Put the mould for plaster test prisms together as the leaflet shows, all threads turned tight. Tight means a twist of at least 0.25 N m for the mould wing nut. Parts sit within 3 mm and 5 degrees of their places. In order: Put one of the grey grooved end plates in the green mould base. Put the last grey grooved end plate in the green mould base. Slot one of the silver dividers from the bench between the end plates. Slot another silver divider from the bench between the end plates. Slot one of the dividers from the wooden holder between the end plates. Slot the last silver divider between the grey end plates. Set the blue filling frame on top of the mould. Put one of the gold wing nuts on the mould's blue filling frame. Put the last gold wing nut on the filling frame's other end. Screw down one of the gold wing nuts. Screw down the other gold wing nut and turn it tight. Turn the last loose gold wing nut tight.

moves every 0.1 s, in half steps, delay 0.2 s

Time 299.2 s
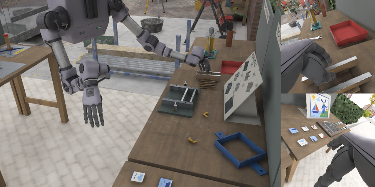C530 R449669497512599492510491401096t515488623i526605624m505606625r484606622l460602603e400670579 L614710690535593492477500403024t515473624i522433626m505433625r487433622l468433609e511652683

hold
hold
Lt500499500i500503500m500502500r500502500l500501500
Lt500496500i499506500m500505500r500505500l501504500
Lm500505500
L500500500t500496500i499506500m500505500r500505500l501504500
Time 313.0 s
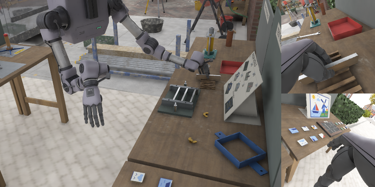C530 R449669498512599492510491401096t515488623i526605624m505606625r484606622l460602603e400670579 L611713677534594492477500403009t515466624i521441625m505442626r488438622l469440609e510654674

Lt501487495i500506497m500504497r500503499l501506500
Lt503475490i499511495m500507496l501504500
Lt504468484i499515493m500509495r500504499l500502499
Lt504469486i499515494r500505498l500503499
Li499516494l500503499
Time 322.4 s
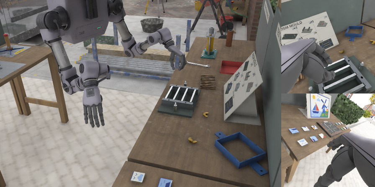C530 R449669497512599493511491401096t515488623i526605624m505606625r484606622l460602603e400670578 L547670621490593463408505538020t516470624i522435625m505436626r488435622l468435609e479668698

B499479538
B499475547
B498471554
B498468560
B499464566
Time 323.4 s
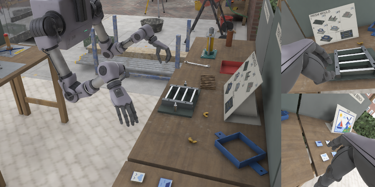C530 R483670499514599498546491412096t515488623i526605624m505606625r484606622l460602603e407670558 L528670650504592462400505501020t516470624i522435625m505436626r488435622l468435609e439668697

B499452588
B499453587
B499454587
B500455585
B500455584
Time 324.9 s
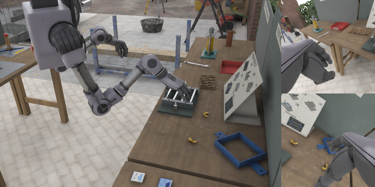C530 R538669538512599508595491470096t515488623i526605624m505606625r484606622l460602603e444670526 L464670678530592476428505430020t516470624i522435625m505436626r488435622l468435609e366668647

B499496508
hold
hold
hold
hold
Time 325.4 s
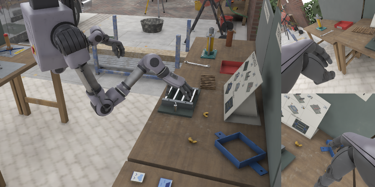C530 R540670542511599509596491474096t515488623i526605624m505606625r484606622l460602603e447670525 L460670678531593478431505427020t516470624i522435625m505436626r488435622l468435609e363668641

R516510483499494498500t500502501i500498501m500497500r500497500l500498501
R533522463497488495500t500506501i499494501m500494500r501494500l501496502
R550534442494482490500t500509501i499491501m500491500r501491500l501493503
R559538434494478488500t500510501i499490500m500490500r501490500l501493503
R566542427495476487500t500511500i499490500m500489500r501489500
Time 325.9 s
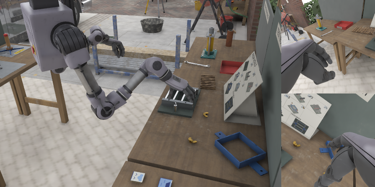C530 R545672537513599508597489480094t515492624i525601626m505602625r484602622l461599605e449671518 L460670678531593478431505428020t516470624i522435625m505436626r488435622l468435609e363668641

R570544422495474487500t500511500i499490500m500489500r501489500l501495502
R570546420495474487500t500511500i499490500m500489500r501489500l501494502
R570546422497474485500t500511500i499489500m500489500r501489500l502491502
R571546424499474485500t500511500i499489500m500489500r501489500l502490501
R569546424497474485500t500510500i499489500m500488500r501489500l502490501
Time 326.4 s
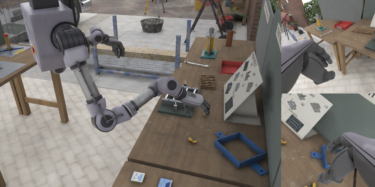C530 R562683518522597506598478502061t515508625i524585626m505585625r486585622l463589608e454665485 L460670678531592478431505428020t516470624i522435625m505436626r488435622l468435609e363668641

R569546424497474485500t500509500i499489500m500488500r501489500l502490500
R570546422499474485500t500509500i499494500m500495500r500495500l502490500
R570544422499476485500t500503500i500496500m500496500r500496500l502491500
R566540427499478485500t500503500l501496500
R556536437501480486500t500502499i500497499l500498500
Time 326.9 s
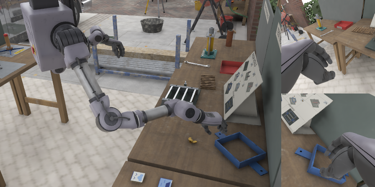C530 R580695498531594511591467525032t515523625i523570626m505570625r487570622l466573609e462655471 L460670678531593478431505428020t516470624i522435625m505436626r488435622l468435609e363668641

R544528451501484488500t500507498i500495499m500497499l500499500
R525514473t500501500i500499500m500499500
R508506492i500502500
R500502500m500501500
Rt500500501i500499500m500499500r500498500l500498500
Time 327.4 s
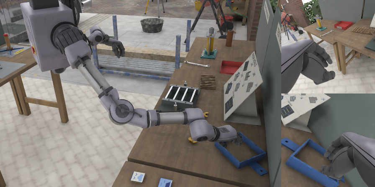C530 R591702486538591516584459536025t515527624i522566625m505567625r487569622l467569609e475647472 L460670678531593478431505427020t516470624i522435625m505436626r488435622l468435609e363668641

Rt500502500i500499500
R500500502t500508498i500496499m500498499
Rt500502499i500501500m500501500
Ri500500501m500499500
Rt500497501i500501501m500500501
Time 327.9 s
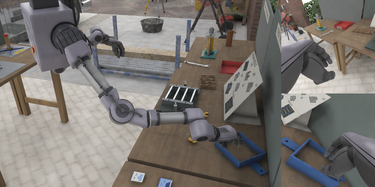C530 R591702486537591516584459536021t515530624i522566625m505566625r487567622l468568609e475647472 L460670678531593478431505428020t516470624i522435625m505436626r488435622l468435609e363668641

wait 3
R500524500
R500548500
R500562502502498500500
R500558502
R500548500
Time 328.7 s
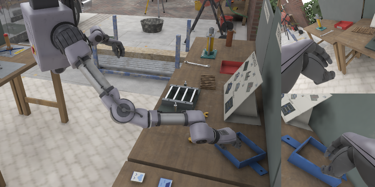C530 R591707486537591516584459536024t515527624i522567626m505566626r487567622l468568609e476647474 L460670678531593478431505427020t516470624i522435625m505436626r488435622l468435609e363668641

R500536500
R500520500
hold
hold
R498504500t499500501i500498500m500498500r500498500l500498500
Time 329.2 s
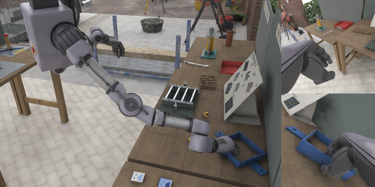C530 R591717487537591517584459537023t516528624i522567626m505566626r487567622l468568609e484645481 L460670678531593478431505427020t516470624i522435625m505436626r488435622l468435609e363668641

Rt499503501i499494500m500494500r500495500l501495500
Rr500495500l501495500
Rt499504500i499494500m500494500r500495500l501495500
Rt500504500i499494500m500494500r500495500l501494500
Rt500504500i499494500m500494500r500495500l501494500
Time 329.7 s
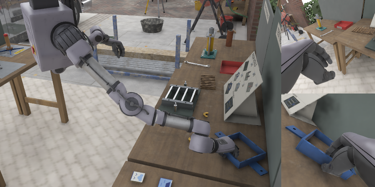C530 R591717486537591517584459537013t515533625i522561626m505561626r488562622l469563609e484644481 L460670678531593478431505428020t516470624i522435625m505436626r488435622l468435609e363668641

Rt500499500i499494500m500494500r500494500l500499500
Ri499494500m500494500r500494500
Rt501508498i500496499m500498499r501493500l501497499
Rt502521493i499490495m500497497
Rt504533486i499485492m500495496r500496498
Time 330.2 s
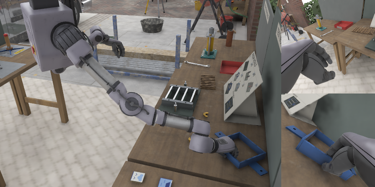C530 R591717486537591517584459537006t515533625i521555627m505553626r489555622l469560610e484644481 L460670678531593478431505427020t516470624i522435625m505436626r488435622l468435609e363668641

Rt504533484i499485492m500493496r501493497
Rt504532485i499484493m500492496l500497499
Rl500497499
hold
Ri499483492l500498500
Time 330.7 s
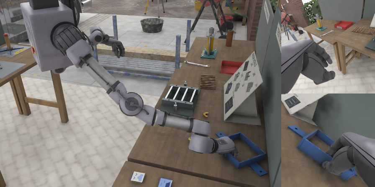C530 R591718486537592517584460537001t515538624i521554625m505554625r489554623l470559609e484644481 L460670678531593478431505428020t516470624i522435625m505436626r488435622l468435609e363668641

hold
R500498500
R500488500
R500476500
R494462501500502498500
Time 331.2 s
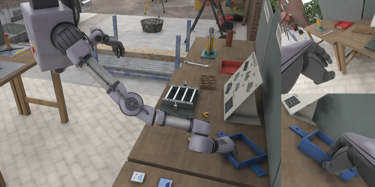C530 R591718486536592517584460537001t515538624i521554625m505553625r489553623l470558609e484644481 L460670678531593478431505428020t516470624i522435625m505436626r488435622l468435609e363668641

R481454504500504500500
R458452511498506501500
R439454517498506501500
R419462522500510502500
R404470525500512502500r501493497l500498500
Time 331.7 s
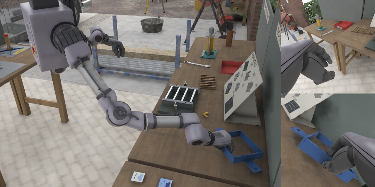C530 R584709487535593514586463535001t515538624i521555625m505553625r489552623l470557609e472650473 L460670678531593478431505428020t516470624i522435625m505436626r488435622l468435609e363668641

R395478529500514502500
R393478528498516501500
R396480523498518500500
R397480521500518498500
R397482521500518498500m500493497l500498499
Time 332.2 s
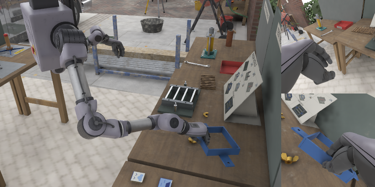C530 R558702494532594507591467526001t515538624i521555625m505553625r489552622l470556609e447652458 L460670678531593478431505428020t516470624i522435625m505436626r488435622l468435609e363668641

R393482520499520496500
R395484519499522496500
R395484517501524494500
R394482516502524492500l499500500
R392480516500526490500
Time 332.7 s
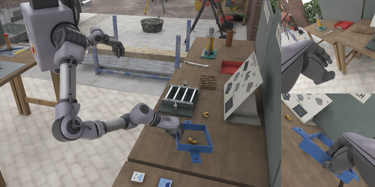C530 R531698498534594500594466510001t516538624i521555625m505553625r489551622l470555609e427649451 L460670678531593478431505428020t516470624i522435625m505436626r488435622l468435609e363668641

R394482512501526488500
R401484512503526488500
R416486509503522488500
R432488509500518490500
R462492505
